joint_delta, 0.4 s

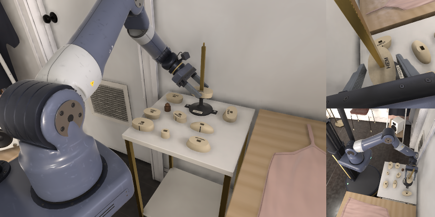R joints -19 69 60 -56 73 -54, 637 12 88, 16 -79 -59, -98 -20 0, 72. Torso joints 481. Base. Camera -46 -388 507, 63 57 -54, 64 -76 -5

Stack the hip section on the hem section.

R443465529528530516497
